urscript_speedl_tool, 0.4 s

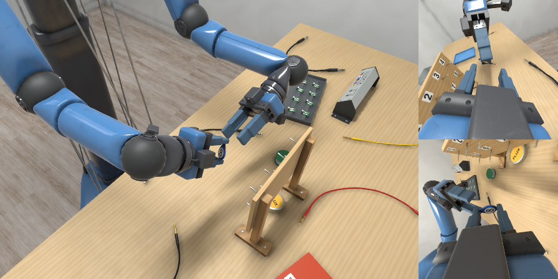R 23 545 435, 59 60 55, -24 77 -58, 38. L 63 541 479, -66 31 -69, -52 47 71, 52. Base. Camera 1572, 0 76 65, 100 0 0

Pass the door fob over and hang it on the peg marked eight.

speedl(in_tool([0.077, 0.130, 0.014, 0.23, 1.08, 0.85]), a=5) # right
rq_move(177) # right
speedl(in_tool([0.001, -0.001, -0.089, 0.06, -0.77, -0.90]), a=5) # left
rq_move(114) # left
set_base([0.000, 0.000, 0.000])
